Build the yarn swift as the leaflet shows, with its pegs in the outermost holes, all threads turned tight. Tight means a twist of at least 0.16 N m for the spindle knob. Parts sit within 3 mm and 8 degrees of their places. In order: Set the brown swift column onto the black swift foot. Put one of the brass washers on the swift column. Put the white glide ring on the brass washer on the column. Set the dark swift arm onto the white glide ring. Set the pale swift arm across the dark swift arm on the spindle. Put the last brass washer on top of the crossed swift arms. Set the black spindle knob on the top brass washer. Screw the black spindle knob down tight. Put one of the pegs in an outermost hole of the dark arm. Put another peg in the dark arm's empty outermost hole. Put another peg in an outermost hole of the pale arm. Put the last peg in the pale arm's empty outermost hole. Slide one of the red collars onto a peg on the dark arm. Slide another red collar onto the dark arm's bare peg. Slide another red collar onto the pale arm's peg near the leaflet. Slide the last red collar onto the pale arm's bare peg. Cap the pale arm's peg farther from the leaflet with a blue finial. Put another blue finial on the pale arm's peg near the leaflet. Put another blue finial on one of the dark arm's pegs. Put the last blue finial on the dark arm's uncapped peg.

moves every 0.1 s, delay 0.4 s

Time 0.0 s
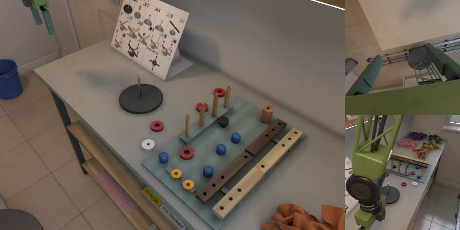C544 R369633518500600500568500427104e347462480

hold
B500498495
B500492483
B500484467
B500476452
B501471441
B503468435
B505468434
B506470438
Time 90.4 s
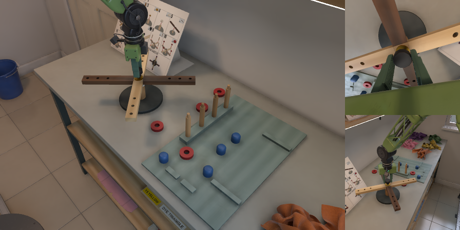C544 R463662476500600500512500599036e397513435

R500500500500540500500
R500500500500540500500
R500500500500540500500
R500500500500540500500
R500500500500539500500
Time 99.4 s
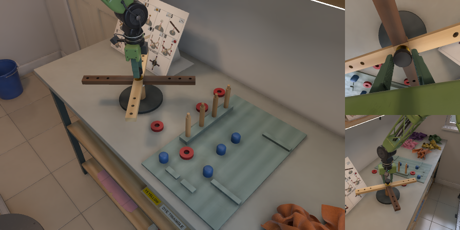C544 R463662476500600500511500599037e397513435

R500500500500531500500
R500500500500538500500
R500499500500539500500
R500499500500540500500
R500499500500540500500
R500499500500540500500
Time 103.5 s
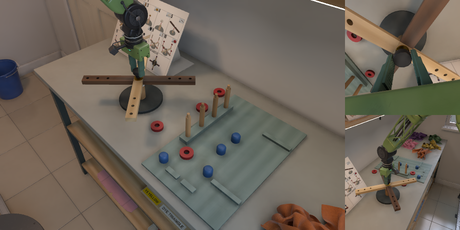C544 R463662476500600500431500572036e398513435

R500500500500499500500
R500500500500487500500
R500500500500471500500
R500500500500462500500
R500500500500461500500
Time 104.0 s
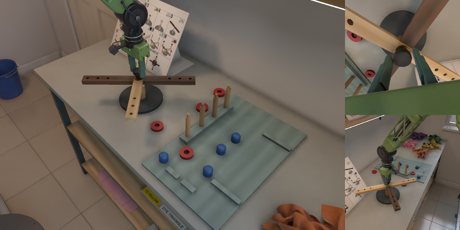C544 R463662476500600500430500572045e397512435

R500500500500461500500
R500500500500461500500
R500500500500461500500
R500500500500461500500
R500500500500461500500
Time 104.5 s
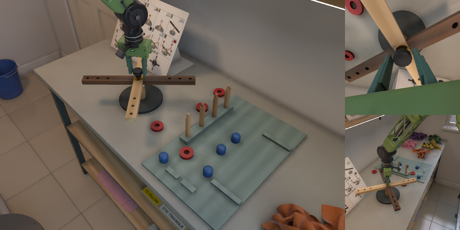C544 R463662476500600500402500520045e397513435

R500500500500461500500
R500500500500461500500
R500500500500461500500
R500500500500461500500
R500500500500461500500
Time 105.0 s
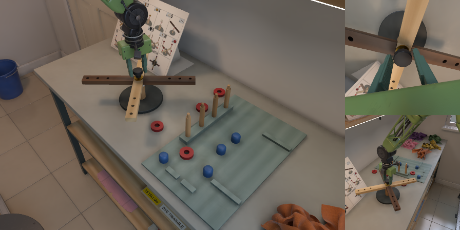C544 R463662476500600500415500447045e397513435

R500500500500461500500
R500500500500461500500
R500500500500461500500
R500500500500461500500
R500500500500460500500
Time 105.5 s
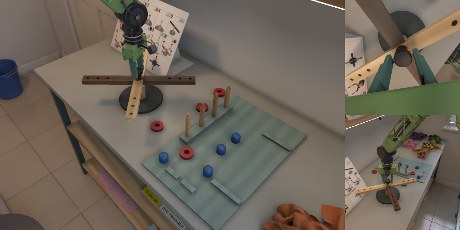C544 R463662476500600500482500402045e397513435

R500500500500460500500
R500500500500461500500
R500500500500461500500
R500500500500461501500
R500500500500461501500
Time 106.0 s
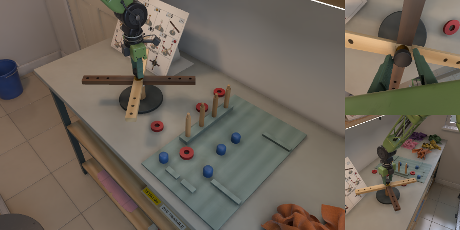C544 R463662476500600500555500417045e397512435

R500500500500461500500
R500500500500461499500
R500500500500461500500
R500500500500461500500
R500500500500461500500
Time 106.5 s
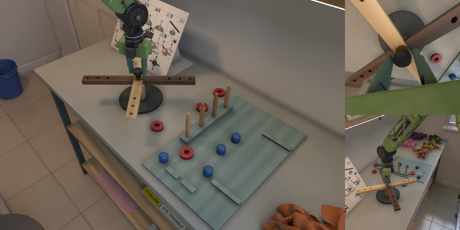C544 R463662476499600500595501470045e398513435

R499499500500461500500
R500500500500461500500
R500500500500461500500
R500500500500461500500
R500500500500461500500
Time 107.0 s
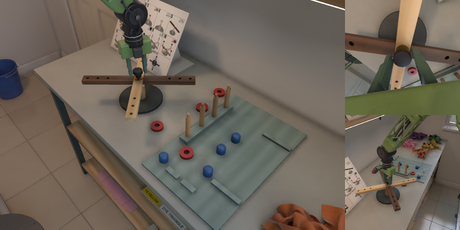C544 R463662476500600500586500551045e397512435

R500500500500461500500
R500500500500470500500
R500500500500483500500
R500500500500493500500
R500500500500498500500
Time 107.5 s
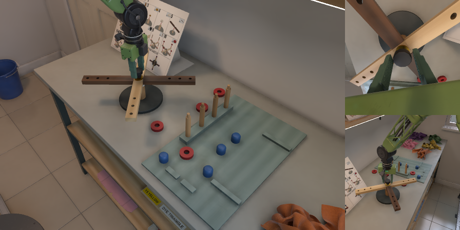C544 R463662476500600500528500596045e397512435

hold
R500500500500500500487
hold
hold
hold
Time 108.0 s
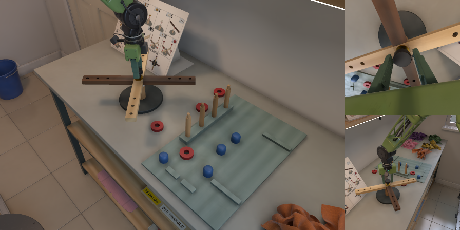C544 R463662476500600500512500599045e397512435

R500500500500501500500
R500500500500513500495
R500500500500529500500
R500500500500537500500
R500500500500539500500
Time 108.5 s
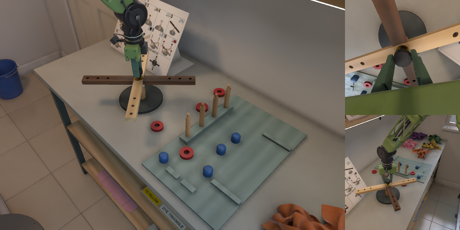C544 R463662476500600500512500599036e397512435

R500500500500540500500
R500500500500540500500
R500500500500540500500
R500500500500540500500
R500500500500540500500
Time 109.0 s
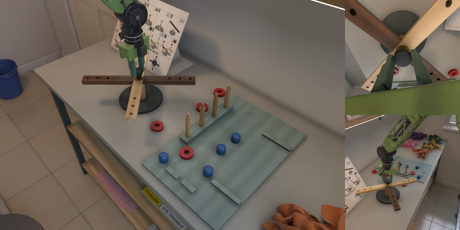C544 R463662476500600500571500570036e397513435

R500500500500540500500
R500500500500540500500
R500500500500540500500
R500500500500540500500
R500500500500539500500
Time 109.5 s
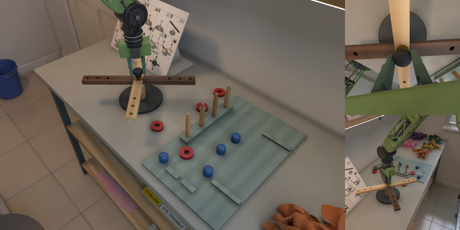C544 R463662476500600500600500508036e397513435

R500500500500539500500
R500499500500540500500
R500499500500540500500
R500499500500540500500
R500499500500540500500
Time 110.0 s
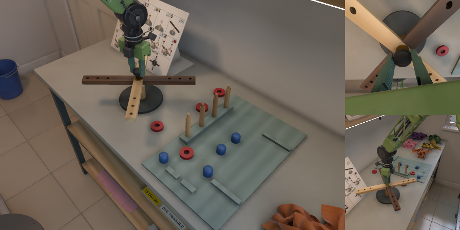C544 R463662476500600500577500437036e397513435

R500499500500540500500
R500499500500540500500
R500499500500540500500
R500499500500540500500
R500499500500540500500
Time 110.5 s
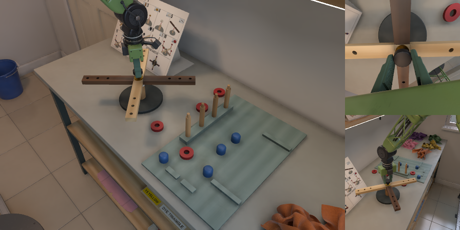C544 R463662476500600500511500401036e397512435

R500499500500539500500
R500499500500539500500
R500499500500540500500
R500499500500540500500
R500499500500540500500
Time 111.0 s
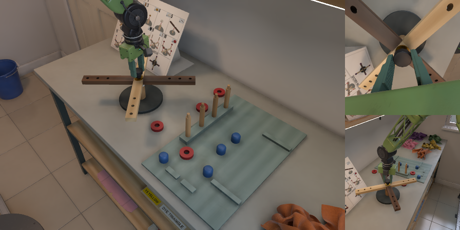C544 R463662476500600500433500426036e397512435

R500499500500540500500
R500499500500540501500
R500499500500540501500
R500499500500540500500
R500499500500540500500
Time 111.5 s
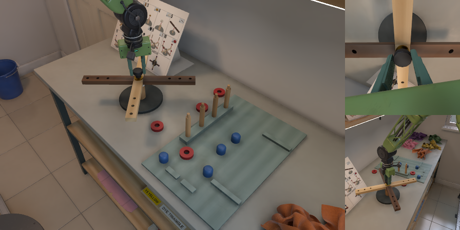C544 R463662476500600500401500486036e397512435

R500499500500539500500
R500499500500527500500
R500499500500511500500
hold
hold
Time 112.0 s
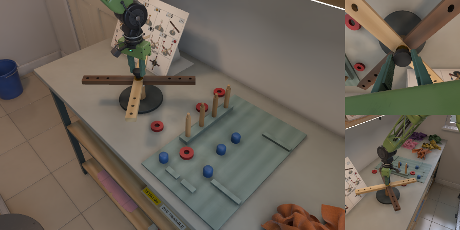C544 R463662476500600500420500559036e397513435

R500499500500500500510
R500499500500500500508
hold
hold
R500500500500495500500
R500500500500480500500
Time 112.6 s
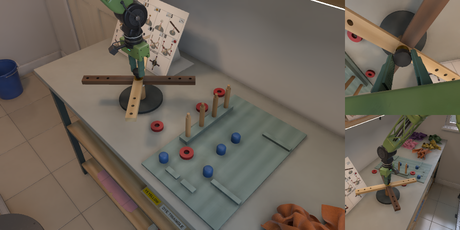C544 R463662476500600500431500572038e397512435

R500500500500467500500
R500500500500461500500
R500500500500460500500
R500500500500461500500
R500500500500461500500
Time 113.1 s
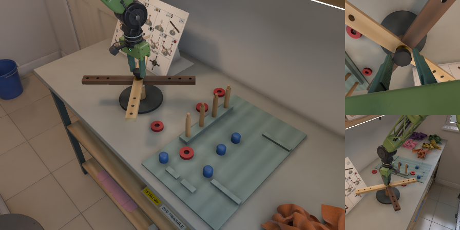C544 R463662476500600500417500556044e397512435

R500500500500461500500
R500500500500461500500
R500500500500461500500
R500500500500461500500
R500500500500461500500
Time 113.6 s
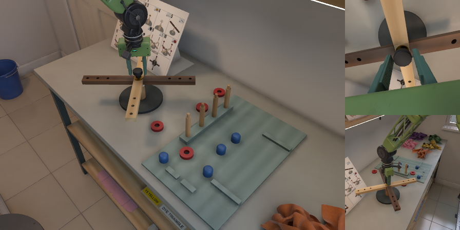C544 R463662476500600500400500491044e397512435

R500500500500461500500
R500500500500461500500
R500500500500461500500
R500500500500461500500
R500500500500461500500
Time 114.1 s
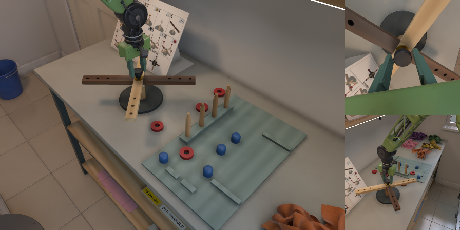C544 R463662476500600500434500425044e397512435

R500500500500461500500
R500500500500461500500
R500500500500461500500
R500500500500461500500
R500500500500461500500
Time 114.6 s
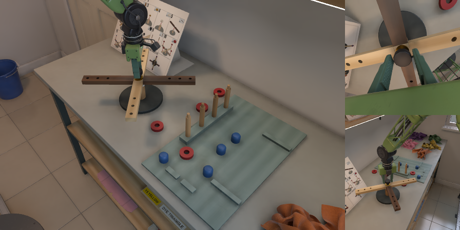C544 R463662476500600500511500401044e397512435

R500500500500460500500
R500500500500460500500
R500500500500461500500
R500500500500461500500
R500500500500461500500
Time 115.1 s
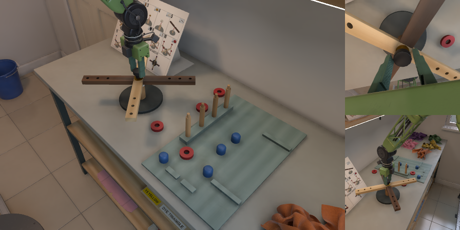C544 R463662476500600500571500430044e397512435

R500500500500461500500
R500500500500461500500
R500500500500461500500
R500500500500461500500
R500500500500461500500
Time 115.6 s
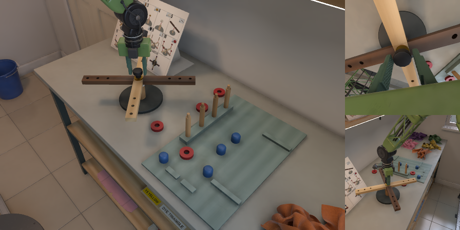C544 R463662476500600500600500499044e397512435

R500500500500461500500
R500500500500461500500
R500500500500461500500
R500500500500464500500
R500500500500475500500
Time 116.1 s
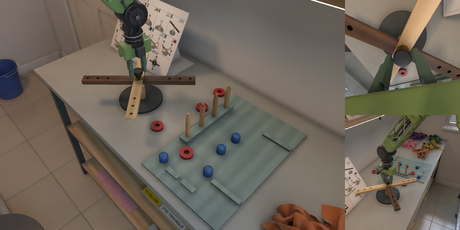C544 R463662476500600500568500573044e397512435

R500500500500487500500
R500500500500495500500
hold
hold
R500500500500500500484
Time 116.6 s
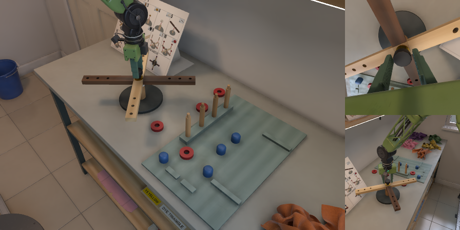C544 R463662476500600500516500599044e397513435

hold
hold
hold
R500500500500504500500
R500500500500519500500
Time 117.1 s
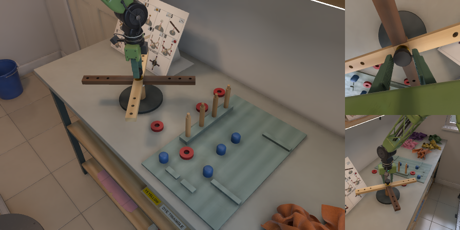C544 R463662476500600500511500599037e397513435

R500500500500533500490
R500500500500539500500
R500500500500540500500
R500500500500540500500
R500500500500540500500
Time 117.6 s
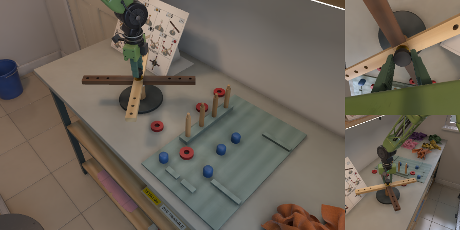C544 R463662476500600500531500595036e397513435

R500500500500540500500
R500500500500540500500
R500500500500539500500
R500500500500539500500
R500500500500540500500
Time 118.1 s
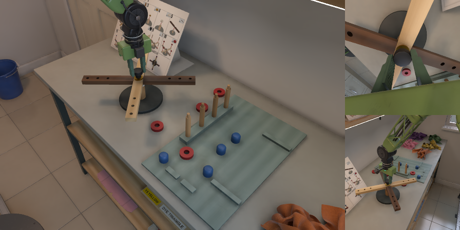C544 R463662476500600500592500540036e397512435

R500500500500540500500
R500500500500540500500
R500499500500540500500
R500499500500540500500
R501499500500540500500
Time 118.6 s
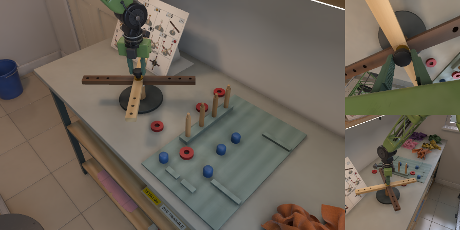C544 R463662476500600500594500465036e397512435

R501499500500540500500
R501499500500540500500
R501499500500540500500
R501499500500540500500
R501499500500540500500
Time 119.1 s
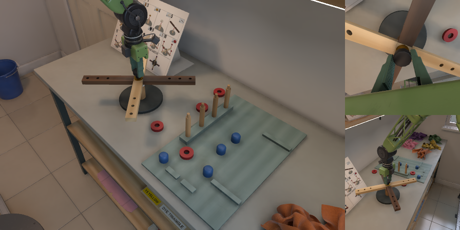C544 R463662476500600500549500413036e397512435

R501499500500539500500
R501499500500539500500
R501499500500540500500
R501499500500540500500
R501499500499540500500
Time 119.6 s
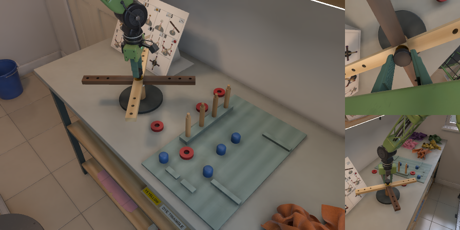C544 R463662476500600500474500403036e397512435

R501499500499540500500
R501499500500540500500
R500499500500540500500
R500499500500540500500
R500499500500540500500
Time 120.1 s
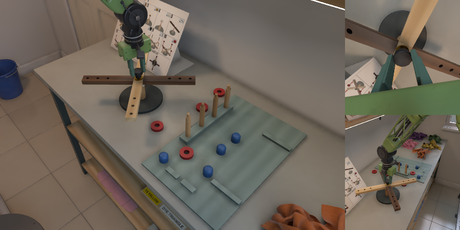C544 R463662476500600500414500448036e397513435

R500499500500540500500
R500499500500540501500
R500499500500540501500
R500499500500537500500
R500499499500523500500
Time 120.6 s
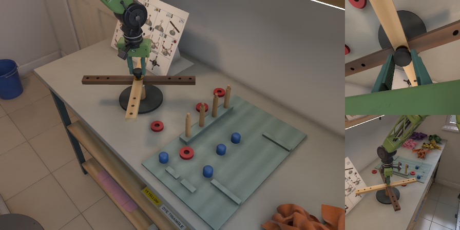C544 R463662476500600500403500523036e397512435

hold
hold
R500499500500501500516
hold
hold
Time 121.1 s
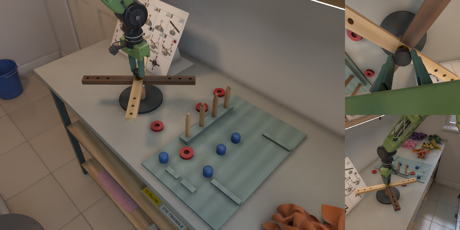C544 R463662476500600500430500571036e397513435

hold
hold
R500500500
hold
hold
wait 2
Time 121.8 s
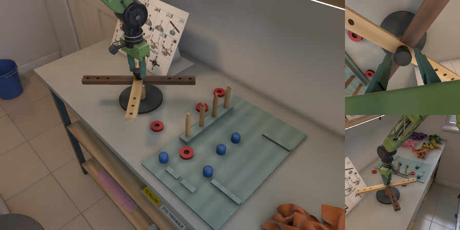C544 R463662476500600500430500572052e397512435

hold
hold
hold
R500501500
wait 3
R500489500500498500500
R502478499500495500500
R508472493500491500500
R516474489500487500484
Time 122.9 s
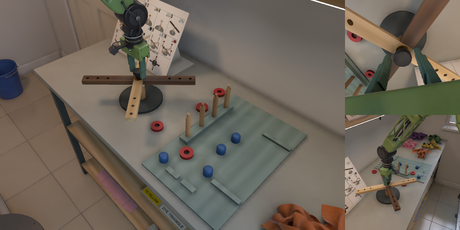C544 R463662476500600500431500572052e398513435

R518482486500485500500
R519491485500483500500
R524498483500482500500
R529501478500482500500
R533502475500482500500
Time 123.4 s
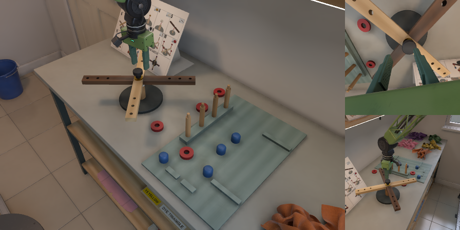C544 R467650472500600500420500559043e394508430

R536504473500482500500
R536504473500481499500
R536504473500481499500
R536503473500482500500
R536504473500482500500
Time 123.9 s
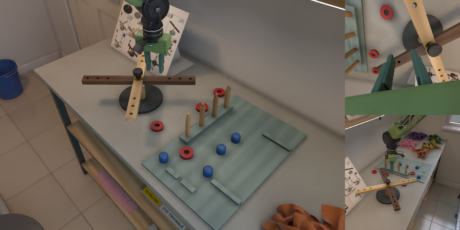C544 R483649461499600500404499528036e402511423

R536504473500482500500
R536503473500482499500
R534504475500481499500
R530505477500482499500
R525508480500484500500
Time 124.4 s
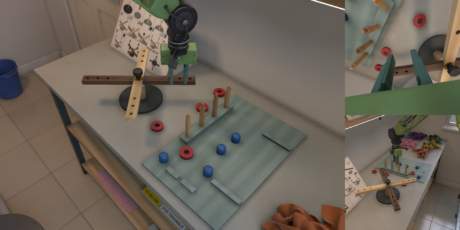C544 R505651444499600500401499489036e417520414

R520512485500487500500
R512513492500491499500
R504509497500495499500
R500504500
R500502500499499500500
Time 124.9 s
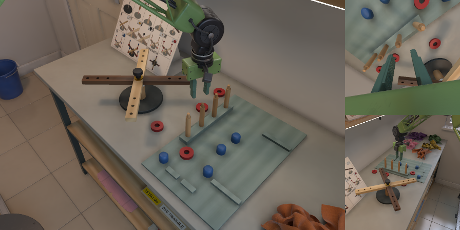C544 R520656432499600500409500458036e427529407

hold
hold
R500509501
R500519502
R500527502
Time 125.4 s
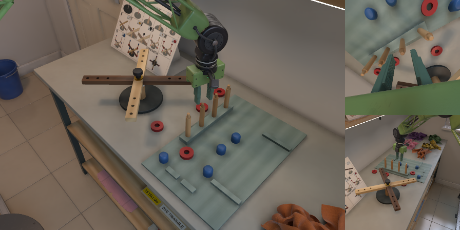C544 R521658431500600500412500453036e428531407

R499529500
R499526500
R500520500
R500511500
R500504500
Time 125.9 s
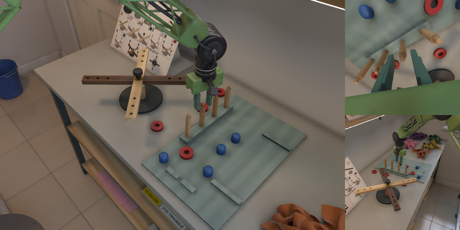C544 R521669431500600500411500453036e432536409

R500501500
R500501500500500500476
hold
hold
hold
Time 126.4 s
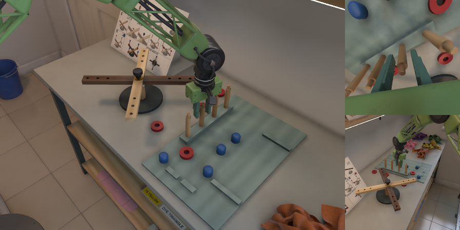C544 R521675432500600500411500454036e434538409

hold
hold
R500499500500500500494
hold
R500500500
hold
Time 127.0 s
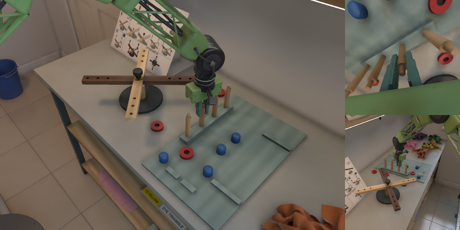C544 R521675431500600500411500454017e435539409

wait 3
R500489500
R500477500
R497464501501495500500
R493458503500489500500
R483458507500487500500
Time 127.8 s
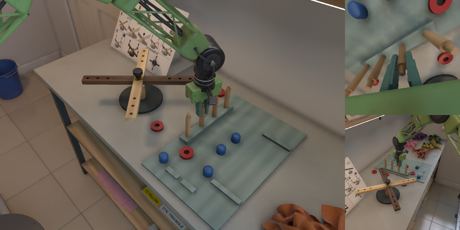C544 R521673432500600500411500454016e434538409

R474464511500486500500
R473475511500484500500
R473485511500483501500
R470491513500483501500
R464491516500482500500
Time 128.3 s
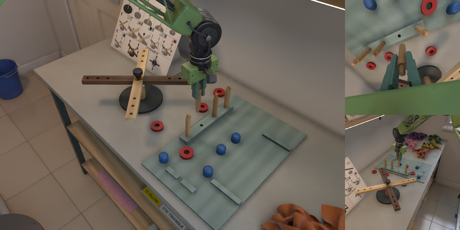C544 R516654434500600500420500440016e425527408

R458492518500482500500
R454494520500483500500
R452495520500483501500
R451495520500483501500
R452496520500483501500
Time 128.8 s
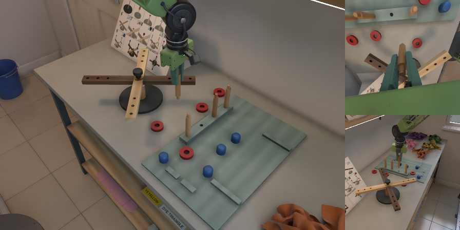C544 R498646442501600500445501417016e412515411

R452495520500483500500
R452495521500484500500
R452495521500484501500
R453495520500483501500
R452495520500483501500
